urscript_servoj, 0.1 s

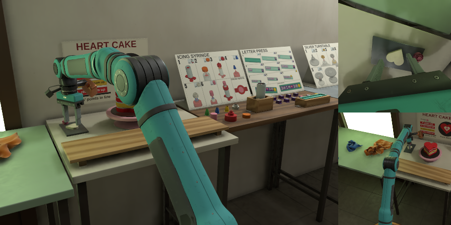R joints -10 34 64 0 81 70, 973 154 41, 0 0 -100, 87 49 0, 61. Camera -282 360 460, 84 -45 -30, -47 -88 -1
servoj([-0.1679, 0.5965, 1.1220, -0.0027, 1.4141, 1.2262])
rq_move(113)

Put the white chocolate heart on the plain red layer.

servoj([-0.1682, 0.5987, 1.1483, -0.0027, 1.3847, 1.2264])
